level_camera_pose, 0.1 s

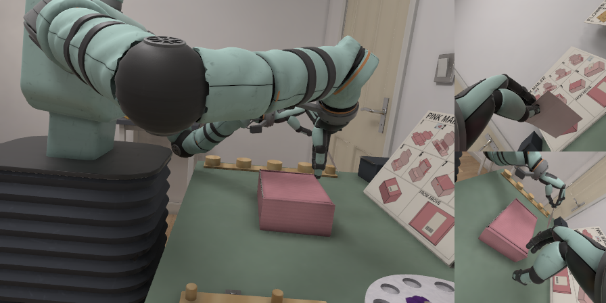R 179 151 608, 0 100 2, 24 -2 97, 45, tips 13 10 104, 18 68 105, 4 68 105. L 235 122 851, 77 64 -3, -64 77 3, 0, tips 13 -35 104, 17 -43 105, 4 -44 105. Base. Camera 1117, 2 21 98, 100 -8 0
R545538402500600502524498597045t500500500i500500500m500500500 L559530463577564497436577503000t500500500i500500500m500500500 B500500500

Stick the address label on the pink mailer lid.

Rt500501500 L552532452576564495436576504000t502489495i500508497m500503499
